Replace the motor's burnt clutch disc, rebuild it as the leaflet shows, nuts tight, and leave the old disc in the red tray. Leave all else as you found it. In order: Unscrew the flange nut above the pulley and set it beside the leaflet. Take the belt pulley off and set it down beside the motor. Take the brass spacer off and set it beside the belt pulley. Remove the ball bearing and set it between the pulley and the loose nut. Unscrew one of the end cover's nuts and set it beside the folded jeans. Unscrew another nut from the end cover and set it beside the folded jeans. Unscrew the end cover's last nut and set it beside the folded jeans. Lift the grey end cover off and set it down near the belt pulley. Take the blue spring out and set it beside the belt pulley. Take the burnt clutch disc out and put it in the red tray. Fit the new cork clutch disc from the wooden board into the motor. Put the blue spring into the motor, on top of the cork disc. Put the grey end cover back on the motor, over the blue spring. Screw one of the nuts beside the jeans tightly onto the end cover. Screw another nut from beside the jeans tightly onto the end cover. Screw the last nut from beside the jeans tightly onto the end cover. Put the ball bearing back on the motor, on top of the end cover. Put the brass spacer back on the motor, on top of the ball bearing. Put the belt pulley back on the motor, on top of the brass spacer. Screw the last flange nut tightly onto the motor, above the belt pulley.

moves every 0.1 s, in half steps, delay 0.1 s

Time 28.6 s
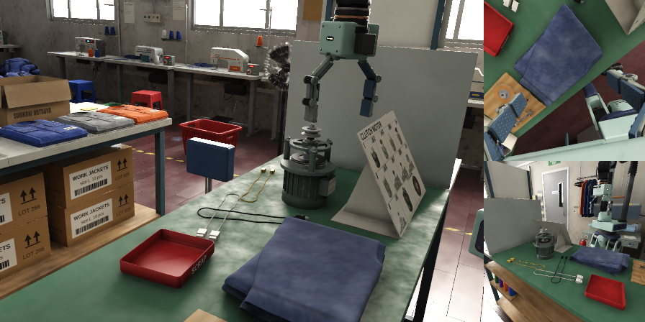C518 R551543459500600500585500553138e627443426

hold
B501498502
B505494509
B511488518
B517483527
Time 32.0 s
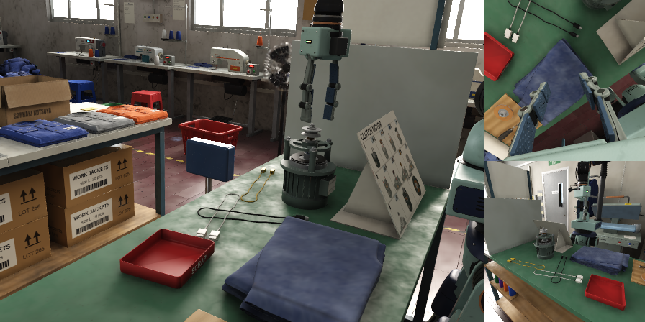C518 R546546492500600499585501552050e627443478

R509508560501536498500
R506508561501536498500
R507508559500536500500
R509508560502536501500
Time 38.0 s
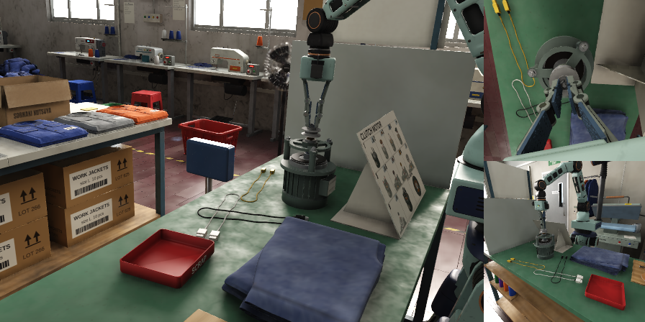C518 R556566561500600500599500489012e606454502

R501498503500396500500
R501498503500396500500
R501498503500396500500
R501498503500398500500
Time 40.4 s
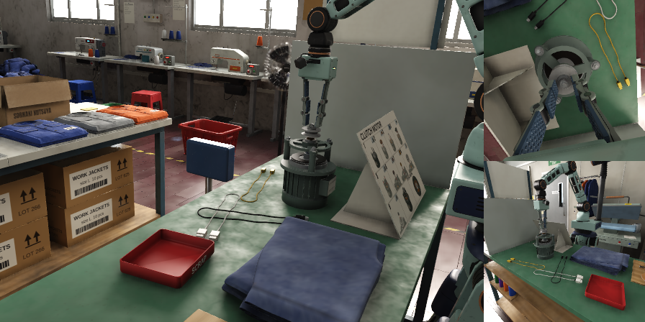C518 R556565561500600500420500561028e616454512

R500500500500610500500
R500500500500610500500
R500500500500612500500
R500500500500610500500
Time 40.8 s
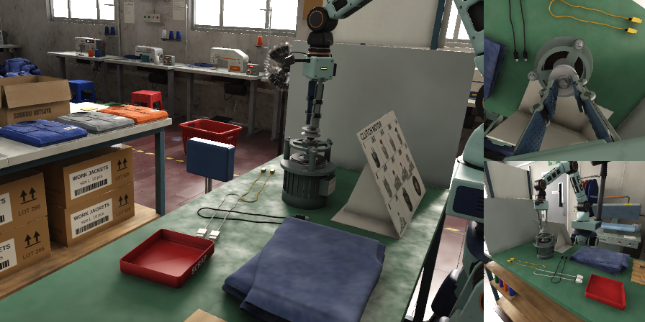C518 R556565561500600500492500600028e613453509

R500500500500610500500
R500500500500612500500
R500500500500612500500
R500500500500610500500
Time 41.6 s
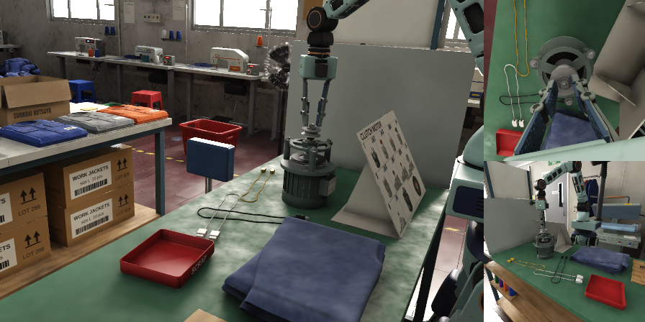C518 R556565561500600500600500499028e607454502

R500500500500610500500
R501500498500612500500
R501502498500612500500
R500502500500610500500
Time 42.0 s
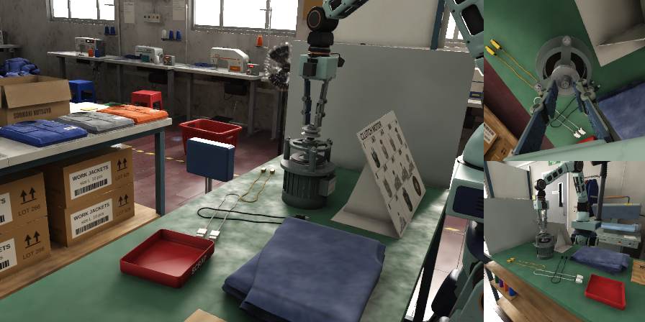C518 R556565561500600500566500425028e604454499

R500500500501610498500
R500500500500610500500
R500500500500604500472
R500500500500568500500
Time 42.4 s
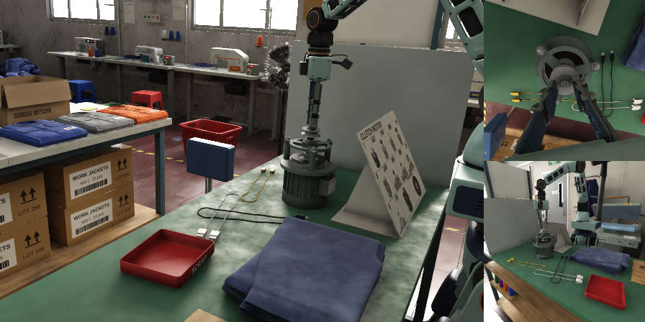C518 R556565561500600500490500401028e600455495

R498500499500524500500
R500500500500504500500
hold
hold
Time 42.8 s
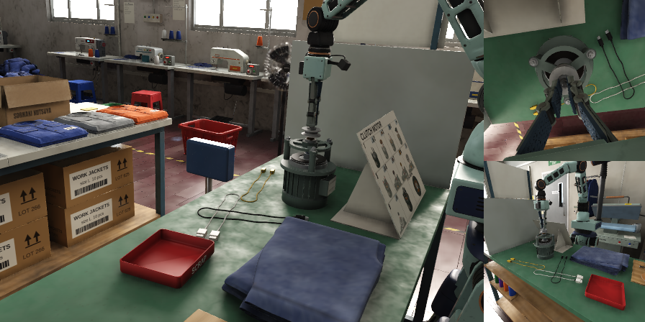C518 R556565561500600500460500408013e598456494

R502500501500454500500
R502500501500410500500
R502500501500394500500
R502500501500394500500
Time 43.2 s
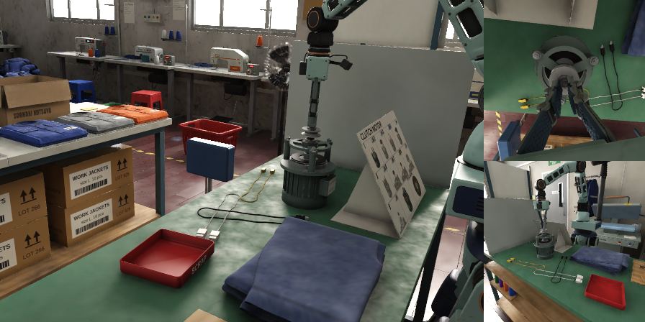C518 R556565561500600500492500400012e600455495

R501500503500394500500
R501500503500392500500
R501500503500392500500
R501498503500394500500
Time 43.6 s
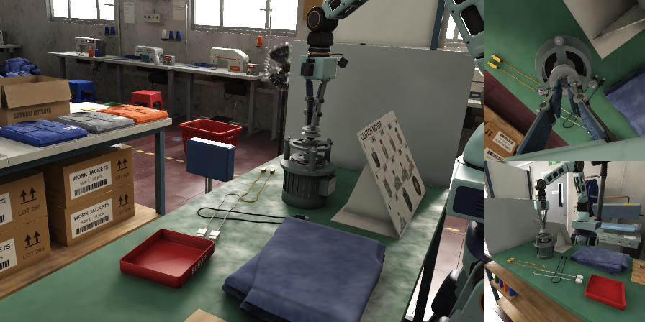C518 R556565561500600500567500425012e603454499

R501498503500394500500
R501498503500394500500
R500498504500392500500
R500498504500394500500
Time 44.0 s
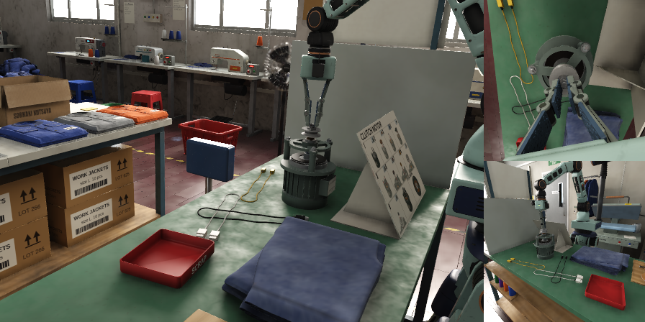C518 R556565561500600500600500496012e607454502

R500498504500392500500
R500498504500392500500
R500498504502392501500
R498498504502392501500
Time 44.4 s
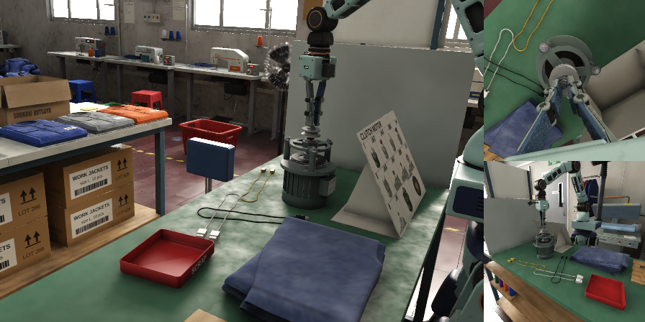C518 R556565561500600500572500569012e610453505

R498498504500392500500
R498498504500394500500
R498498504500392500500
R498498504500392500500
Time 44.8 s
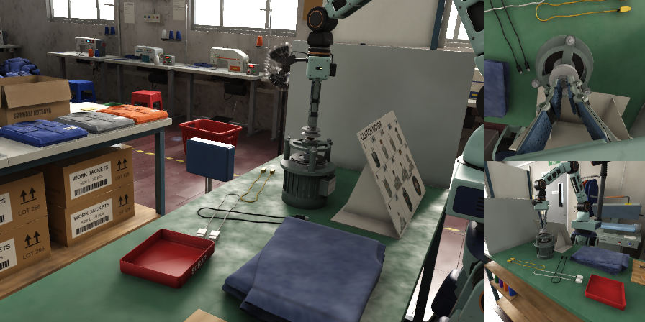C518 R556565561500600500500500600012e613453508

R498498504500392500500
R499498502500392500500
R499498502500394500500
R499498502500394500500
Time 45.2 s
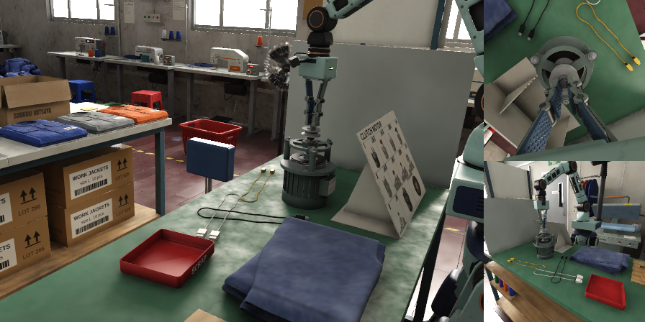C518 R556565561501600500428500569012e616453512

R499498502500394500500
R501498503500400500500
R501496503500436500500
R501496503500482500516
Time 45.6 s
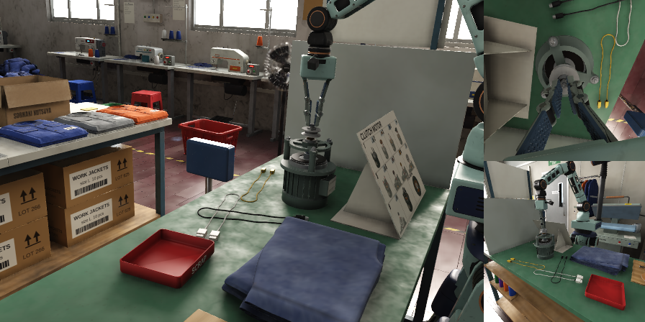C518 R556565561500600500400500498012e619454515

R501496503500522500500
R501496503500552500500
R499500497500580500500
R499500497500600500500
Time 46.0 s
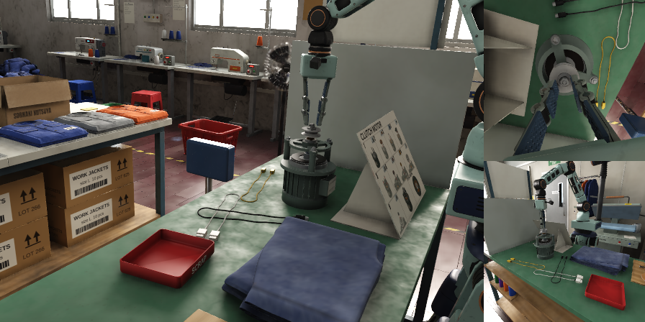C518 R556564562500600500400500507028e619454515

R501500498500610500500
R500500500500612500500
R500502500500612500500
R500502500500612500500
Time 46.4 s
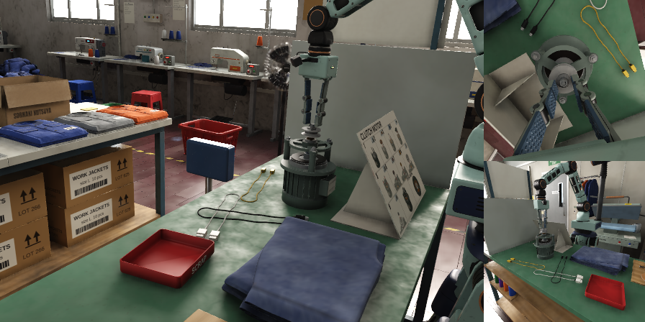C518 R556564561500600500435500576028e616453511

R500500500500612500500
R500500500500610500500
R500500500500612500500
R500502500500612500500
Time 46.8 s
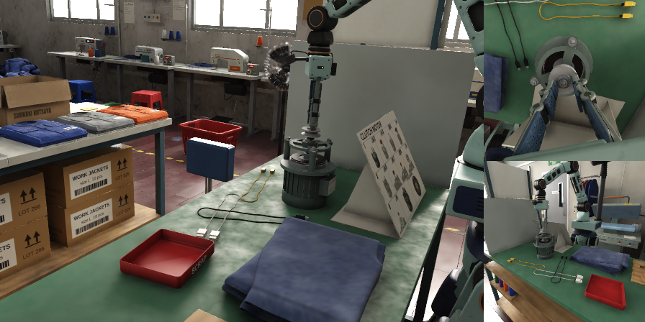C518 R556564561500600500512500599028e612453508

R501502498500612500500
R501502498500612500500
R500500500500610500500
R500500500500610500500
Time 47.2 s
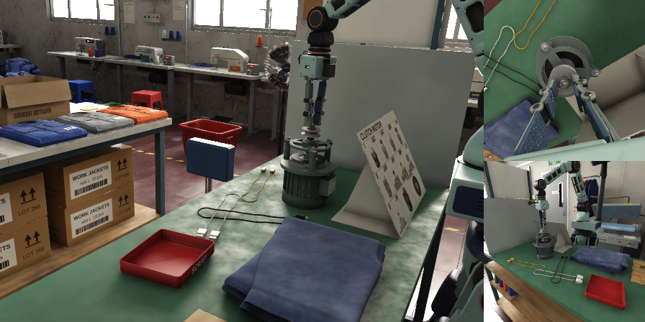C518 R556565561500600500582500557028e609453505

R500500500500610500500
R500500500500610500500
R500500500500612500500
R500502500501610498500
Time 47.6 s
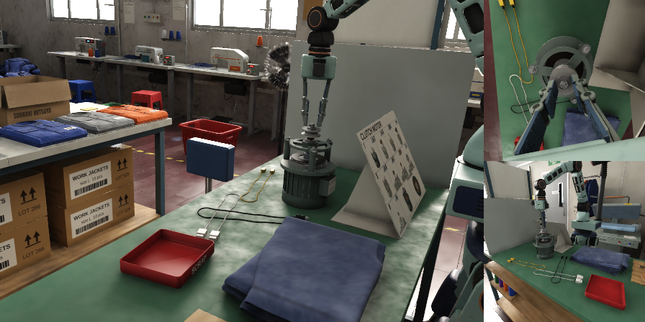C518 R556565561500600500598500478028e606454502

R501502498501610498500
R500500500500612500500
R500500500500612500500
R500502500500610500500
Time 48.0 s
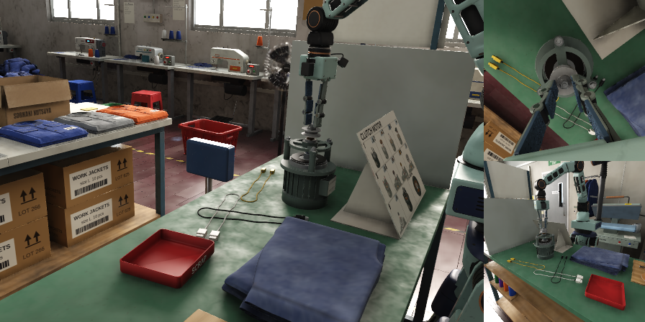C518 R556565561500600500549500413028e603454498

R500502500500610500500
R500500500500604500472
R500500500500566500500
R500500500500524500500
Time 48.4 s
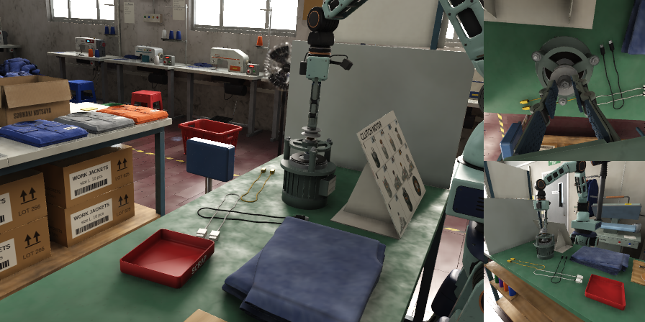C518 R556565561500600500471500404027e599456495

hold
R502500501501500498500
hold
hold
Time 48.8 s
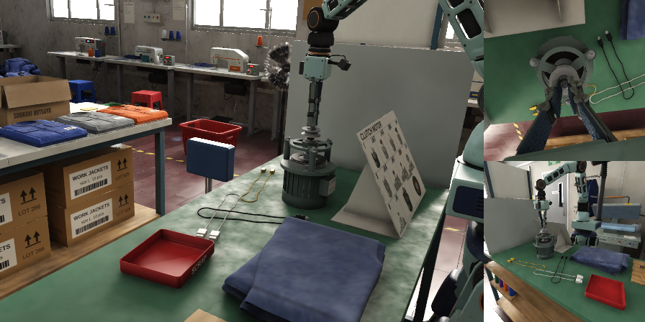C518 R556565561500600500461500408012e598456494

R502500501500456500500
R502500501500410500500
R502500501500392500500
R502500501500392500500
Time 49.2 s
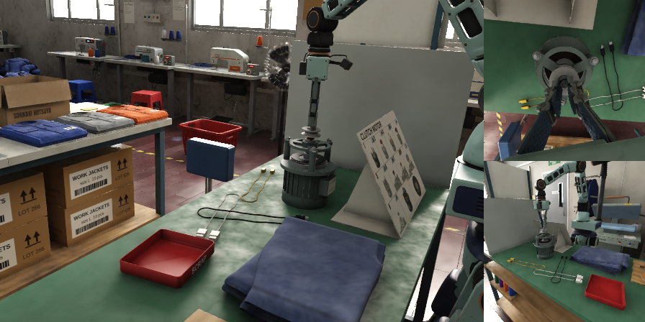C518 R556565561500600500492500400012e600455495

R502500501500392500500
R502498501500392500500
R502498501500392500500
R502498501500394500500
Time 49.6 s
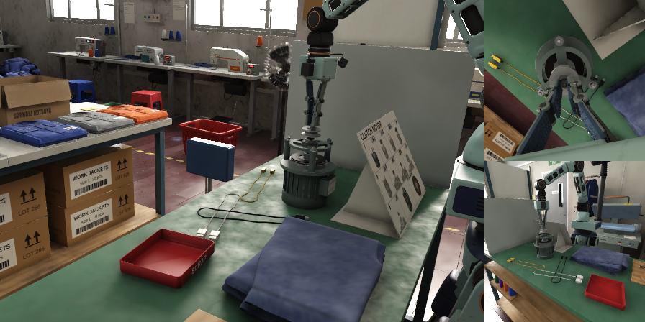C518 R556565561500600500567500425012e604454499

R502498501500394500500
R502498501500392500500
R502498501500392500500
R502498501500392500500
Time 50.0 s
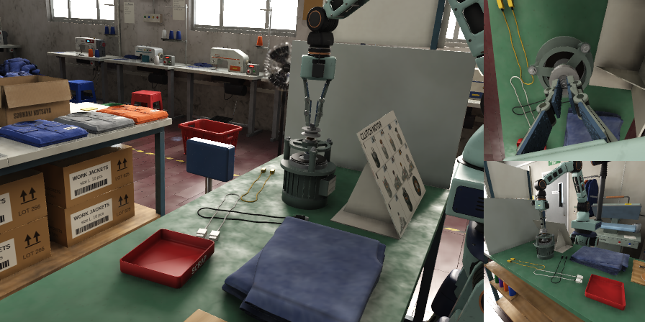C518 R556565561500600500600500496012e607453502

R502498501500394500500
R502498501500394500500
R502498501500392500500
R502498501501392498500
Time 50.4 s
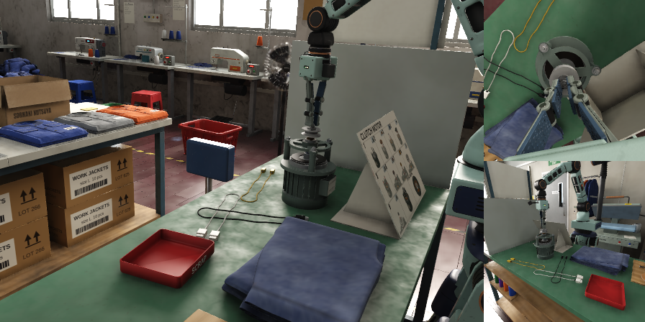C518 R556565561500600500572500569012e610453505

R502498501501392498500
R503498504500392500500
R503498504500392500500
R503498504501392498500
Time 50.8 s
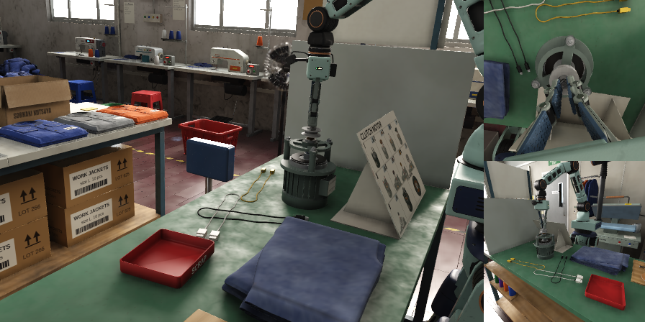C518 R556565561500600500500500600012e613453508

R501498503501394498500
R503498504501392498500
R503498504500394500500
R503498504500394500500
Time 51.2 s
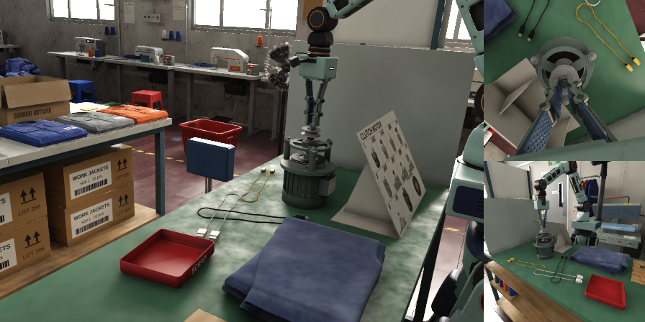C518 R556565561500600500427500569012e616453511

R503498504501392498500
R503498504501400498500
R503496504500438500500
R503496504500482500516
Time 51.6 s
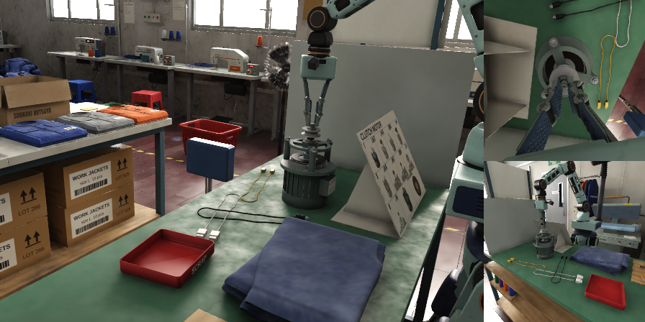C518 R556565561500600500400500498012e619454515

R503496504500522500500
R500498500500552500500
R498500499500580500500
R499500497500602500500
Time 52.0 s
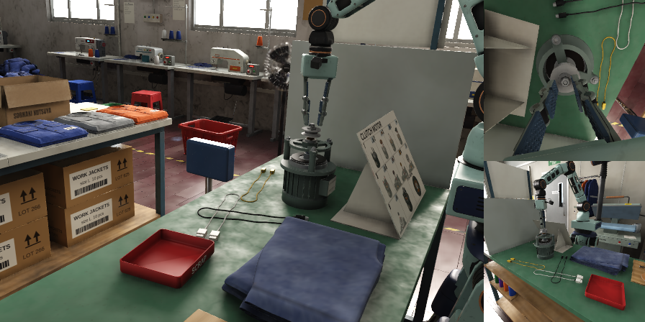C518 R556564562500600500400500507028e619454514

R501500498500610500500
R500500500500610500500
R498500499500610500500
R498500499500610500500
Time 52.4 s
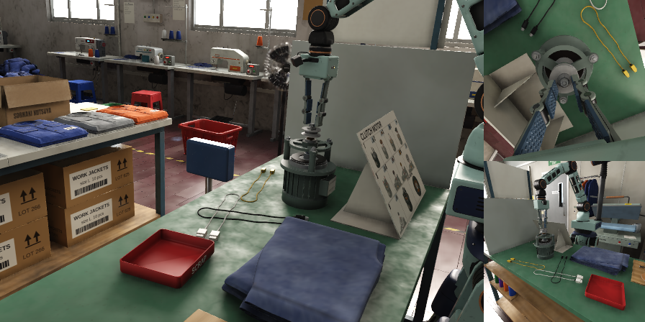C518 R556564561500600500435500576028e616453511

R500500500500612500500
R500500500500612500500
R500500500500610500500
R500500500500610500500
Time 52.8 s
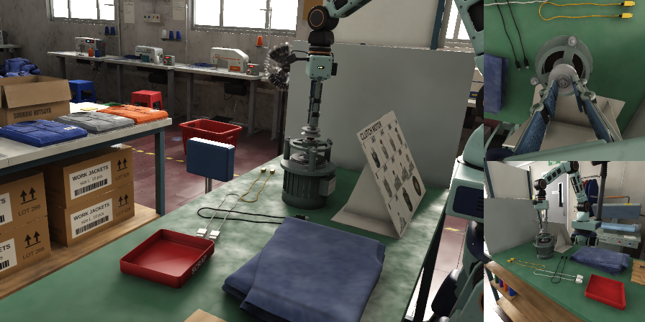C518 R556564561500600500512500599028e613453508

R500500500500610500500
R500500500500610500500
R500500500500610500500
R500502500500612500500
